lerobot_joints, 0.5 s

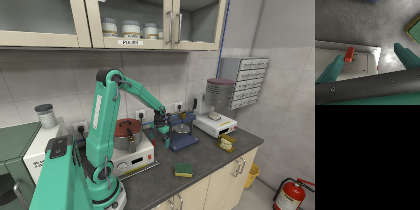R joints -21 12 120 48 2, 346 136 120, 0 0 -100, 34 -94 0, 110. Camera 24 -438 625, 44 82 -37, 88 -47 0
{"j1.pos": -21.4, "j2.pos": 12.0, "j3.pos": 120.1, "j4.pos": 47.6, "j5.pos": 1.7, "grip.pos": 100}

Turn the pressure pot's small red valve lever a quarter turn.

{"j1.pos": -15.2, "j2.pos": 12.8, "j3.pos": 123.8, "j4.pos": 43.4, "j5.pos": -4.6, "grip.pos": 100}
